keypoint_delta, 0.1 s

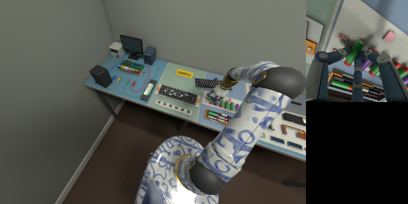R 440 667 435, 0 100 1, 93 1 -37, 11, tips 0 -23 147, 8 6 144, -5 6 146. Camera 691, 0 85 53, 100 0 0

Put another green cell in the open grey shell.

R500497500510500496490500504t500509496i494496496m508492494
